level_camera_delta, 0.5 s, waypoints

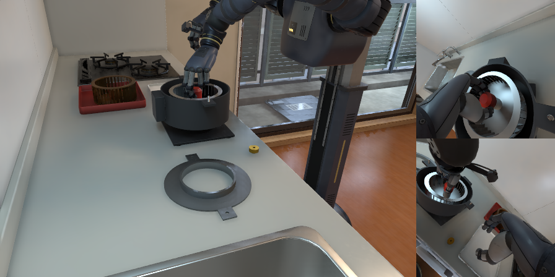R -8 248 1163, 0 100 0, -85 0 -52, 46, tips 15 16 124, 24 77 125, 7 77 125, -10 40 66, -22 39 60. L -33 330 919, 0 100 0, 49 0 87, 29, tips 14 -24 124, 23 -69 125, 6 -68 125, -10 -43 56, -22 -42 51. Base. Camera 454, 1 47 88, 100 -2 0

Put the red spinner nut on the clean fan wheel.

R499500500500500500501t500500500i500500500m500500500r500500500l501500499 L499500500500626500486t502478494i498512497m500509497r500500500l500500500 B500500500
